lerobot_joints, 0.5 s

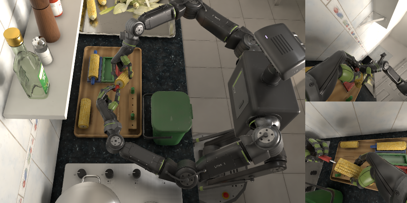R joints 98 43 -96 79 116 -56 57, 576 -118 158, -30 73 -61, 88 -3 -47, 39, tips 14 21 124, 23 74 125, 6 75 125, -10 43 56, -22 42 51. L joints 61 18 -45 56 140 -54 -3, 608 -11 220, -39 -92 1, -90 38 -20, 8, tips 15 -35 124, 23 -56 125, 6 -60 125, -10 -43 56, -22 -42 51. Torso joints 434. Base. Camera 520 642 1227, -6 -51 -86, -100 -1 7
{"right_j1.pos": 98.1, "right_j2.pos": 42.8, "right_j3.pos": -96.1, "right_j4.pos": 78.7, "right_j5.pos": 116.3, "right_j6.pos": -56.3, "right_j7.pos": 57.2, "right_grip.pos": 40, "right_thumb_x.pos": 13.8, "right_thumb_y.pos": 20.5, "right_thumb_z.pos": 123.9, "right_index_x.pos": 23.1, "right_index_y.pos": 73.6, "right_index_z.pos": 125.2, "right_middle_x.pos": 6.0, "right_middle_y.pos": 74.6, "right_middle_z.pos": 124.8, "right_ring_x.pos": -10.0, "right_ring_y.pos": 43.1, "right_ring_z.pos": 55.7, "right_little_x.pos": -21.9, "right_little_y.pos": 42.0, "right_little_z.pos": 51.0, "left_j1.pos": 61.4, "left_j2.pos": 18.4, "left_j3.pos": -45.1, "left_j4.pos": 55.9, "left_j5.pos": 140.1, "left_j6.pos": -53.5, "left_j7.pos": -2.7, "left_grip.pos": 8, "left_thumb_x.pos": 14.7, "left_thumb_y.pos": -34.9, "left_thumb_z.pos": 124.4, "left_index_x.pos": 23.2, "left_index_y.pos": -55.8, "left_index_z.pos": 124.9, "left_middle_x.pos": 6.5, "left_middle_y.pos": -59.7, "left_middle_z.pos": 125.1, "left_ring_x.pos": -10.4, "left_ring_y.pos": -43.2, "left_ring_z.pos": 55.7, "left_little_x.pos": -21.9, "left_little_y.pos": -41.5, "left_little_z.pos": 50.8, "t1.pos": 434.0, "forward.pos": 0.0, "left.pos": 0.0, "turn_left.pos": 0.0}

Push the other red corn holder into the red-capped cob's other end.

{"right_j1.pos": 98.2, "right_j2.pos": 42.8, "right_j3.pos": -96.1, "right_j4.pos": 78.7, "right_j5.pos": 116.3, "right_j6.pos": -56.4, "right_j7.pos": 57.2, "right_grip.pos": 25, "right_thumb_x.pos": 18.8, "right_thumb_y.pos": 52.5, "right_thumb_z.pos": 113.9, "right_index_x.pos": 21.5, "right_index_y.pos": 55.3, "right_index_z.pos": 120.8, "right_middle_x.pos": 5.6, "right_middle_y.pos": 59.4, "right_middle_z.pos": 120.1, "right_ring_x.pos": -10.1, "right_ring_y.pos": 43.4, "right_ring_z.pos": 55.5, "right_little_x.pos": -21.2, "right_little_y.pos": 41.2, "right_little_z.pos": 51.6, "left_j1.pos": 60.5, "left_j2.pos": 18.0, "left_j3.pos": -45.2, "left_j4.pos": 56.8, "left_j5.pos": 139.6, "left_j6.pos": -52.5, "left_j7.pos": -2.9, "left_grip.pos": 0, "left_thumb_x.pos": 13.4, "left_thumb_y.pos": -53.3, "left_thumb_z.pos": 117.6, "left_index_x.pos": 22.0, "left_index_y.pos": -49.7, "left_index_z.pos": 122.7, "left_middle_x.pos": 5.8, "left_middle_y.pos": -48.2, "left_middle_z.pos": 119.6, "left_ring_x.pos": -10.2, "left_ring_y.pos": -42.7, "left_ring_z.pos": 55.8, "left_little_x.pos": -21.4, "left_little_y.pos": -41.5, "left_little_z.pos": 50.7, "t1.pos": 434.0, "forward.pos": 0.0, "left.pos": 0.1, "turn_left.pos": 0.0}
